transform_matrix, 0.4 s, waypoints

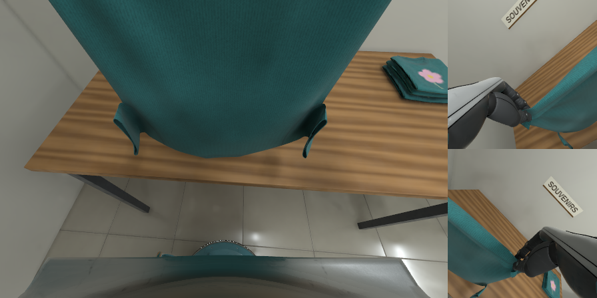R 402 -149 499, 0 0 -100, 100 0 0, 0, tips 15 37 125, 21 50 126, 3 46 124. L 400 163 498, 0 0 -100, -100 -1 0, 0, tips 14 -38 125, 21 -51 126, 5 -49 126. Base. Head 0 58. Camera 172 0 463, 53 0 -85, 0 -100 0
right matrix: -0.001 1.000 0.002 0.402 1.000 0.001 -0.001 -0.149 -0.001 0.002 -1.000 0.499; gripper: 0.000; thumb: 0.015 0.037 0.125; index: 0.021 0.050 0.126; middle: 0.003 0.046 0.124
left matrix: 0.010 -1.000 0.004 0.400 -1.000 -0.010 0.001 0.163 -0.001 -0.004 -1.000 0.498; gripper: 0.000; thumb: 0.014 -0.038 0.125; index: 0.021 -0.051 0.126; middle: 0.005 -0.049 0.126
base: 0.000 0.000 0.000
head: 0.001 1.014

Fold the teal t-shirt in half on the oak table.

right matrix: -0.001 1.000 0.002 0.380 1.000 0.001 -0.001 -0.150 -0.001 0.002 -1.000 0.495; thumb: 0.020 0.073 0.106; index: 0.018 0.027 0.113; middle: 0.005 0.039 0.119
left matrix: 0.010 -1.000 0.004 0.379 -1.000 -0.010 0.001 0.163 -0.001 -0.004 -1.000 0.494; thumb: 0.020 -0.076 0.106; index: 0.019 -0.028 0.114; middle: 0.005 -0.036 0.118
